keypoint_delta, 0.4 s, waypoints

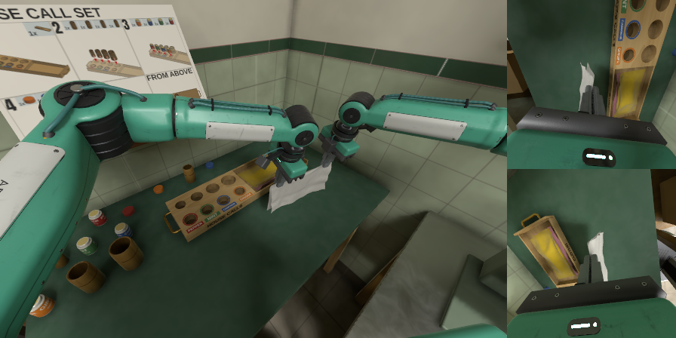R 242 407 513, -10 98 18, 44 21 -87, 2. L 77 407 421, -10 98 17, -44 -20 87, 2. Base. Head -8 40. Camera 1414, 0 65 76, 100 0 0

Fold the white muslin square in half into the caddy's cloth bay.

R505503538491496505489496515 L512504525491496505489496514 B500500500
